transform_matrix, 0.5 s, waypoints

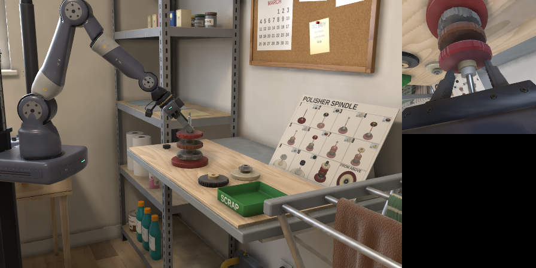R 578 158 990, 62 19 -76, -29 96 0, 60. Base. Camera 950 -1282 1277, -22 95 -21, 97 22 0
matrix: -0.726 -0.287 0.625 0.578 -0.219 0.958 0.186 0.158 -0.652 -0.002 -0.759 0.990; gripper: 0.060
base: 0.000 0.000 0.000

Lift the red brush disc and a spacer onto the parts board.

matrix: -0.722 -0.287 0.629 0.578 -0.218 0.958 0.186 0.158 -0.656 -0.003 -0.755 0.989; gripper: 0.025
